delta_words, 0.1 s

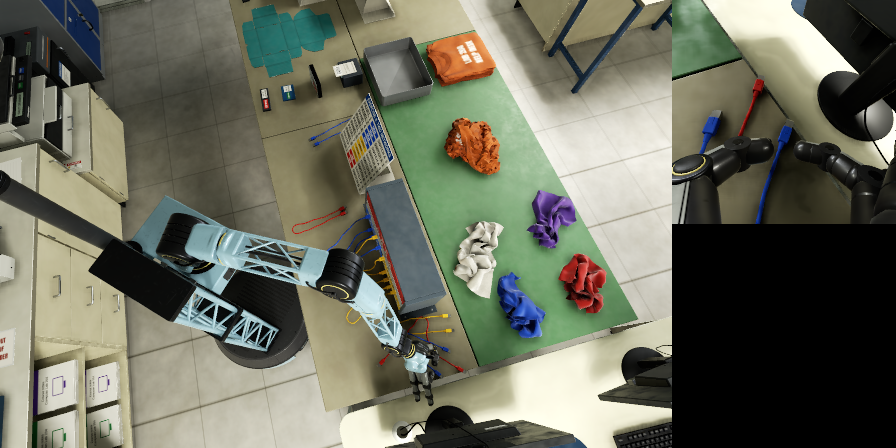R 310 1622 11, 61 70 -36, -37 -14 -92, 21, tips 0 -23 158, 30 125 157, 0 21 160, -30 124 158. Camera 1659, -5 93 37, 100 5 0

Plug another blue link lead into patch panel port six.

R right 4 down 9 near 6 tipnear 1 cw 6t500500500i500500501m500500500r500501499
